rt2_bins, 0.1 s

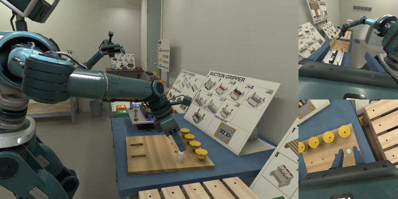R 472 -481 74, 43 -20 -88, -42 -91 1, 30. L 434 126 351, -15 -96 -22, -97 18 -14, 110. Base. Camera 106 -963 386, 44 86 -26, 89 -45 1

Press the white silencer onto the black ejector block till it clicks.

0 128 128 124 128 128 128 185 128 128 128 128 128 128 0 128 128 128
